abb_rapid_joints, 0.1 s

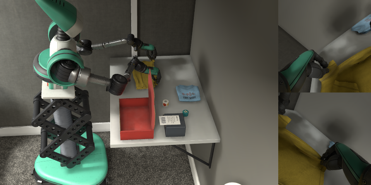R joints 72 7 -88 74 12 -71 85, 611 70 40, 28 -2 -96, 96 -5 28, 0, tips 16 40 125, 21 52 126, 4 48 126, -13 47 122, -27 49 109. L joints 30 35 -16 96 26 -55 16, 631 276 81, 28 -2 -96, -96 6 -28, 0, tips 16 -39 125, 22 -52 126, 9 -52 126, -13 -47 122, -27 -49 109. Torso joints 242. Base. Camera 142 -1758 1381, 15 78 -61, 98 -19 0
T_ROB_R: MoveAbsJ [72.1,6.8,-88.4,74.1,12.2,-70.9,85.3], vmax, fine, tool0;
T_ROB_R: g_MoveTo 0.0;
T_ROB_R: Set_thumb [15.9,40.5,124.8];
T_ROB_R: Set_index [21.2,52.5,126.0];
T_ROB_R: Set_middle [3.9,48.4,126.1];
T_ROB_R: Set_ring [-12.7,47.0,121.5];
T_ROB_R: Set_little [-27.2,49.0,109.3];
T_ROB_L: MoveAbsJ [29.6,34.6,-16.4,96.0,26.1,-55.4,16.2], vmax, fine, tool0;
T_ROB_L: g_MoveTo 0.0;
T_ROB_L: Set_thumb [15.7,-38.7,124.9];
T_ROB_L: Set_index [22.2,-51.9,126.2];
T_ROB_L: Set_middle [8.5,-51.7,125.6];
T_ROB_L: Set_ring [-12.6,-47.4,122.0];
T_ROB_L: Set_little [-27.2,-49.2,109.3];
Set_torso [241.8];
Set_base [0.0,0.0,0.0];

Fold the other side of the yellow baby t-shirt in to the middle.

T_ROB_R: MoveAbsJ [71.4,7.6,-89.6,76.5,8.3,-72.0,88.1], vmax, fine, tool0;
T_ROB_R: g_MoveTo 0.2;
T_ROB_R: Set_thumb [20.4,80.6,101.2];
T_ROB_R: Set_index [19.2,29.1,113.9];
T_ROB_R: Set_middle [5.3,35.3,118.2];
T_ROB_R: Set_ring [-12.7,46.9,121.6];
T_ROB_R: Set_little [-27.9,49.6,109.2];
T_ROB_L: MoveAbsJ [23.7,36.3,-13.9,101.8,24.9,-53.2,18.4], vmax, fine, tool0;
T_ROB_L: Set_thumb [20.5,-80.1,101.3];
T_ROB_L: Set_index [18.0,-26.4,112.9];
T_ROB_L: Set_middle [5.2,-39.7,118.7];
T_ROB_L: Set_ring [-12.6,-47.3,122.0];
T_ROB_L: Set_little [-27.1,-49.7,109.3];
Set_base [0.1,-0.1,0.0];
